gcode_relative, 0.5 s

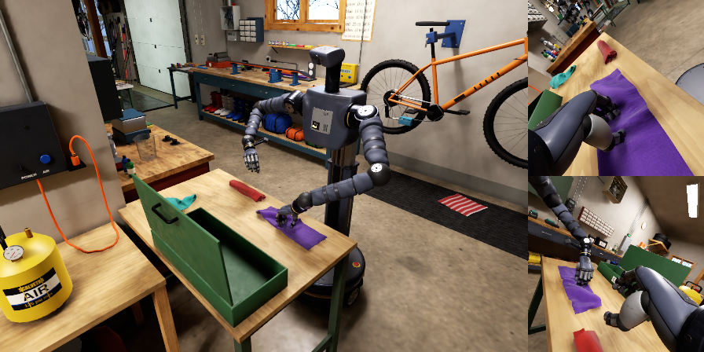R 381 -204 168, 22 58 -78, 57 57 59, 46, tips 15 17 124, 21 77 125, 4 78 126, -13 78 122, -27 80 110. L 461 104 16, 0 -5 -100, 2 100 -5, 28, tips 15 -29 123, 21 -72 126, 4 -71 126, -13 -71 121, -28 -73 109. Base. Camera 1371 954 926, -59 -66 -46, -74 68 -2

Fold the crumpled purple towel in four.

T1 G91 G1 X0.0 Y0.0 Z0.0 A0.0 B0.0 C0.0 S46.2
T2 G91 G1 X-0.1 Y-0.3 Z1.4 A0.0 B0.0 C0.0 S0.0
T2 M100 (thumb) 2.5 -37.5 -9.7
T2 M100 (index) 0.0 15.3 -4.0
T2 M100 (middle) 0.0 8.5 -2.9
T2 M100 (ring) 0.0 6.1 -0.1
T2 M100 (little) 0.0 6.2 0.0
